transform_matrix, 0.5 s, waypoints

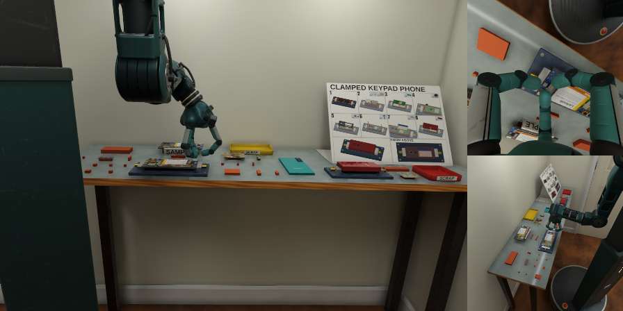R 309 159 51, 1 -1 -100, -77 64 -2, 17, tips 0 -16 135, 16 9 136, -14 8 137. Base. Camera -163 -530 296, 64 72 -28, 75 -66 3
matrix: -0.637 -0.771 0.009 0.309 -0.771 0.637 -0.013 0.159 0.004 -0.015 -1.000 0.051; gripper: 0.017; thumb: 0.000 -0.016 0.135; index: 0.016 0.009 0.136; middle: -0.014 0.008 0.137
base: 0.000 0.000 0.000

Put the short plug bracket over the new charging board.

matrix: -0.637 -0.771 0.001 0.300 -0.771 0.637 -0.010 0.162 0.007 -0.007 -1.000 0.044; gripper: 0.002; index: 0.011 0.006 0.133; middle: -0.009 0.005 0.133
